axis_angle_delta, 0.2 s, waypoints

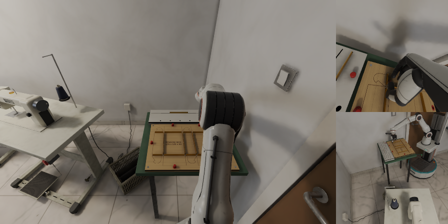R 505 -409 826, 9 9 -99, -68 -72 -13, 5, tips 24 48 155, 26 86 157, 9 62 105, -14 57 94, -30 56 84. Base. Head -23 36. Camera 22 121 1473, 75 -32 -59, -39 -92 0

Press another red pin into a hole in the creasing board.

position: -0.2 -0.2 0.0; rotation: -0.63 0.77 -0.08 0.1; gripper: 0.4; thumb: 0.0 0.1 -0.1; index: 0.0 -0.1 0.0; middle: 0.0 0.0 0.0; ring: 0.0 0.0 0.0; little: 0.0 0.0 0.0
base: 0.0 0.0 0.0
